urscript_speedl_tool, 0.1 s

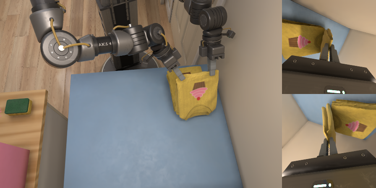R 152 712 382, 59 69 -41, -14 59 80, 6. L 276 713 403, 15 81 -57, 14 -59 -80, 7. Camera 1687, -1 92 40, 100 1 0

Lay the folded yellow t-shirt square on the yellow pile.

speedl(in_tool([0.001, 0.061, -0.008, 0.12, 0.01, -0.08]), a=5) # right
rq_move(242) # right
speedl(in_tool([-0.002, -0.070, -0.005, 0.00, 0.00, 0.00]), a=5) # left
rq_move(242) # left
